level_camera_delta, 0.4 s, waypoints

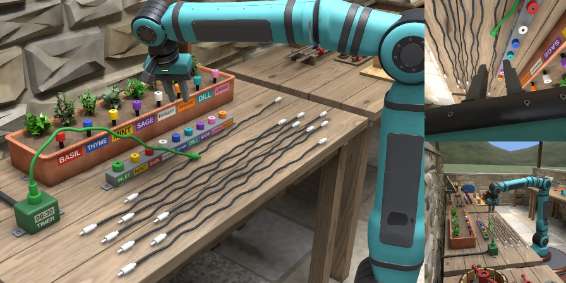R -81 517 1243, 21 93 32, -95 12 28, 26. Camera 1527, 0 46 89, 100 -1 0

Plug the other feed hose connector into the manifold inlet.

R527576534500556514500
